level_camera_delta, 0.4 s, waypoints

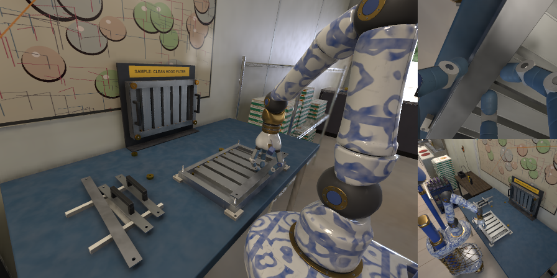R 231 365 613, 2 100 -1, -75 2 66, 33, tips 0 -29 146, 18 13 145, -18 13 145. Base. Camera 1301, 3 39 92, 100 -7 0

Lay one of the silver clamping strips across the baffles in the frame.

R500501501500500500486t500508497i497495498m503496498 B500500500
